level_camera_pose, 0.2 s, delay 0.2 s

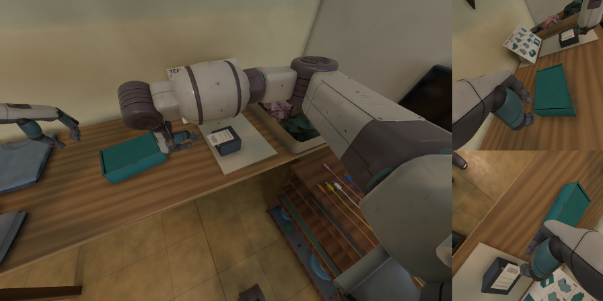R -134 412 405, 58 57 58, -68 73 -4, 13, tips 22 35 153, 23 82 155, 9 54 92. L -569 382 381, -2 100 2, -51 1 -86, 25, tips 21 -35 153, 30 -81 155, 6 -80 154. Base. Camera 592, 0 76 65, 100 0 0
R466603351558557558432573496013t500500500i500500500m500500500 L358596345498600502449501414025t500500500i500500500m500500500 B500500500

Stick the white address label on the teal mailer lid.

R472603351555544571452586484015t500498501i500501501m500500501 L358596345498600502449501414024
